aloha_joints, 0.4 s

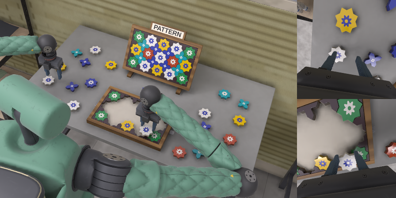R joints 44 61 -47 140 -103 107 -101, 503 -266 58, 0 -1 -100, -17 -99 1, 46. L joints 89 60 -96 119 -94 84 -125, 670 285 51, 0 0 -100, -7 -100 0, 59. Torso joints 574. Base. Camera -446 -474 1384, 63 14 -76, 27 -96 4
[1.554, 1.044, -1.670, 2.070, -1.641, 1.472, -2.182, 0.54, 0.775, 1.058, -0.814, 2.439, -1.794, 1.865, -1.767, 0.42, 0.574, 0.000, 0.000, 0.000]

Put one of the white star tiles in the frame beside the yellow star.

[1.549, 1.077, -1.673, 2.042, -1.640, 1.465, -2.238, 0.54, 0.891, 1.026, -0.958, 2.425, -1.794, 1.824, -1.743, 0.34, 0.575, 0.000, 0.000, 0.000]
